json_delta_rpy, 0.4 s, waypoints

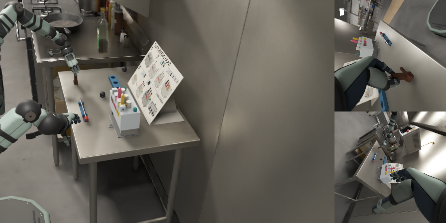R 344 -381 1133, 33 16 -93, 31 91 27, 81, tips 13 -10 103, 18 89 104, 3 90 105, -11 90 102. L 488 428 916, 33 4 -94, -12 99 0, 6, tips 13 -25 105, 13 -50 106, 5 -36 62, -8 -34 55. Base. Camera 212 -1439 1954, 35 75 -56, 93 -36 10

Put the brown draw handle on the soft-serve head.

{"right": {"position": {"x": 0.1, "y": 0.0, "z": -0.1}, "thumb": {"thumb_x": 0.0, "thumb_y": 0.1, "thumb_z": 0.0}, "index": {"index_x": 0.0, "index_y": -0.1, "index_z": 0.0}, "ring": {"ring_x": 0.0, "ring_y": -0.1, "ring_z": 0.0}}, "left": {"position": {"x": -1.0, "y": -0.5, "z": -0.8}, "rotation": {"roll": 0.0, "pitch": 0.1, "yaw": 0.0}, "grip": 0.00, "thumb": {"thumb_x": 0.7, "thumb_y": -9.7, "thumb_z": -2.6}, "index": {"index_x": 1.1, "index_y": 11.0, "index_z": -3.2}, "middle": {"middle_x": 0.0, "middle_y": 0.0, "middle_z": -2.0}, "ring": {"ring_x": 0.0, "ring_y": 0.0, "ring_z": -2.0}}, "base": {"forward": -0.1, "left": -0.2, "turn_left": 0.0}}
